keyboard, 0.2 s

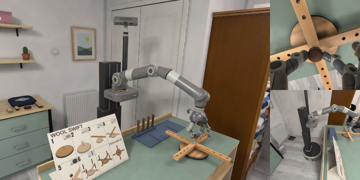R 442 581 1073, 0 100 0, 92 0 39, 29, tips 0 -27 175, 30 95 176, 0 26 178, -30 95 176. Base. Camera 710, 1 25 97, 100 -4 0

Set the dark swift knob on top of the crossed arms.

> f7 x15
